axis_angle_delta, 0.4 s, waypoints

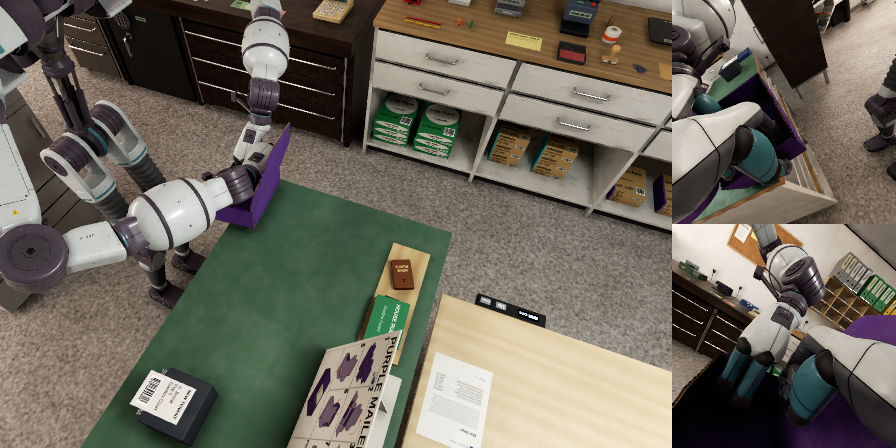R 528 88 916, 0 46 -89, 5 89 46, 0, tips 30 55 100, 25 68 156, 8 54 93. L 451 98 865, -2 5 -100, -5 100 5, 9, tips 21 -48 152, 30 -78 154, 6 -78 153. Base. Camera 1019 -703 1879, -19 56 -81, 93 36 3

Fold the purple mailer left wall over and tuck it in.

right position: 0.2 -0.1 -1.3; rotation: -1.00 -0.03 -0.05 1.3; thumb: 0.0 0.0 0.0; index: 0.2 -1.6 -0.5; middle: 0.0 0.0 0.0
left position: 0.2 0.0 0.0; rotation: 0.87 -0.39 -0.31 0.2; gripper: 2.8; thumb: 0.0 1.4 0.1; index: 0.0 -0.6 0.1; middle: -0.1 -0.4 0.1
base: 0.0 0.0 0.0
